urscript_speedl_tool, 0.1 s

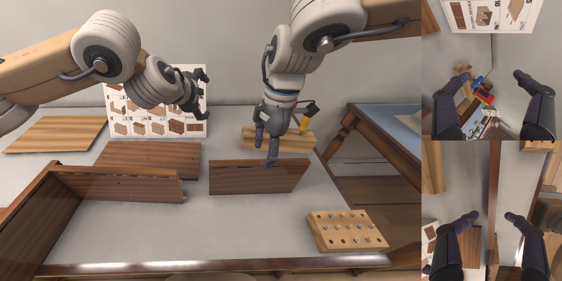R 128 314 278, 0 100 -1, 3 -1 -100, 48, tips 0 -32 146, 0 32 146. L -14 251 443, 35 54 77, -2 -81 58, 80, tips 0 49 146, 0 -48 146. Base. Head 0 44. Camera 507, 0 70 72, 100 0 0

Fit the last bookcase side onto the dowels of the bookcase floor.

speedl(in_tool([-0.002, 0.001, 0.005, 0.00, 0.00, 0.00]), a=5) # right
rq_move(157) # right
set_thumb([0.000, 0.000, 0.000]) # right
set_index([0.000, 0.000, 0.000]) # right
speedl(in_tool([-0.004, 0.000, -0.001, 0.00, 0.00, 0.00]), a=5) # left
rq_move(94) # left
set_thumb([0.000, 0.000, 0.000]) # left
set_index([0.000, 0.000, 0.000]) # left
set_base([0.000, 0.000, 0.00])
set_head([0.00, 0.00])
